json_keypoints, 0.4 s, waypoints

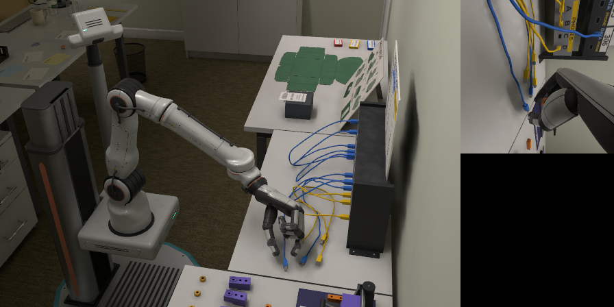R 666 -216 44, 15 -75 -65, 98 20 -1, 16, tips 21 40 176, 22 92 178, 9 62 105, -14 57 93, -30 56 85. Base. Camera 818 -1356 1144, -22 81 -55, 97 24 -3
{"arm": {"points": [648.0, -126.5, 122.4, 648.6, -219.6, 44.6, 683.4, -212.3, 44.3], "thumb": [21.0, 40.2, 176.4], "index": [21.7, 92.3, 177.8], "middle": [9.2, 61.8, 105.2], "ring": [-13.7, 57.2, 93.3], "little": [-30.2, 55.6, 84.6]}, "base": [0.0, 0.0, 0.000]}

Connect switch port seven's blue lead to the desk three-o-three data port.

{"arm": {"points": [648.1, -132.8, 104.6, 656.5, -224.2, 26.5, 678.4, -219.4, 26.4], "thumb": [21.9, 46.9, 174.5], "index": [22.3, 84.2, 175.6], "middle": [9.2, 61.8, 103.2], "ring": [-13.7, 57.1, 91.8], "little": [-30.0, 56.1, 83.1]}, "base": [-0.1, -0.5, 0.000]}
